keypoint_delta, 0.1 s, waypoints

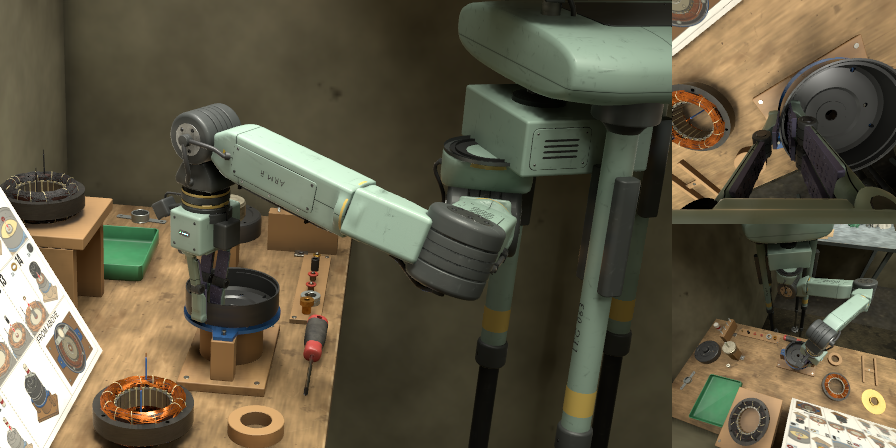R -139 662 1379, 1 100 1, 56 -2 83, 9. Base. Camera 768, 2 36 93, 100 -6 0

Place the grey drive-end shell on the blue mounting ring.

R500499500494501492505500508 B500500500
